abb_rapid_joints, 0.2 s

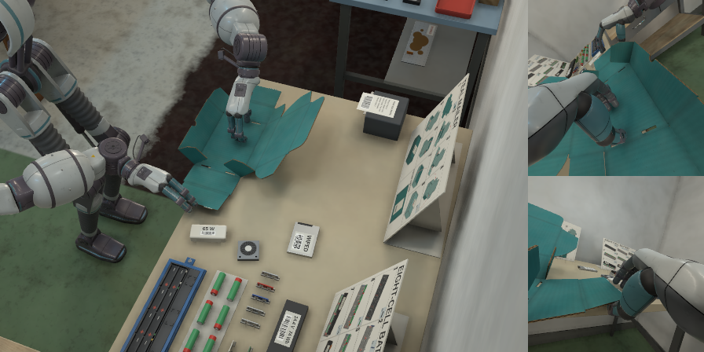R joints 28 56 -54 123 -47 -73 116, 594 -279 846, 72 -3 -69, 61 -43 66, 43, tips 22 28 152, 30 92 154, 6 91 153. L joints 64 39 -58 102 75 -62 -41, 642 42 844, 11 -1 -99, -6 100 -2, 56, tips 21 -19 153, 30 -96 155, 6 -97 155. Torso joints 502. Base. Camera 1212 -1197 2352, -23 57 -79, 94 34 -3
T_ROB_R: MoveAbsJ [27.6,56.2,-53.7,123.5,-46.7,-73.2,115.9], vmax, fine, tool0;
T_ROB_R: g_MoveTo 42.8;
T_ROB_R: Set_thumb [21.6,28.5,152.1];
T_ROB_R: Set_index [29.6,92.2,154.1];
T_ROB_R: Set_middle [6.0,91.2,153.3];
T_ROB_L: MoveAbsJ [63.6,38.8,-58.0,102.3,74.6,-61.7,-40.9], vmax, fine, tool0;
T_ROB_L: g_MoveTo 56.4;
T_ROB_L: Set_thumb [21.4,-19.4,153.0];
T_ROB_L: Set_index [30.0,-96.0,154.7];
T_ROB_L: Set_middle [6.1,-96.5,154.6];
Set_torso [501.8];
Set_base [0.0,0.0,0.0];

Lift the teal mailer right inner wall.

T_ROB_R: MoveAbsJ [30.0,57.8,-52.8,127.9,-40.9,-75.1,111.4], vmax, fine, tool0;
T_ROB_R: g_MoveTo 21.3;
T_ROB_R: Set_thumb [22.1,34.5,150.1];
T_ROB_R: Set_index [29.6,87.5,153.0];
T_ROB_R: Set_middle [6.1,89.9,153.0];
T_ROB_L: MoveAbsJ [62.9,38.8,-58.2,101.4,74.7,-61.1,-42.1], vmax, fine, tool0;
T_ROB_L: g_MoveTo 57.5;
T_ROB_L: Set_thumb [23.3,-19.1,153.5];
T_ROB_L: Set_index [30.7,-97.2,154.7];
T_ROB_L: Set_middle [6.1,-96.2,154.6];
Set_base [0.0,0.1,0.0];
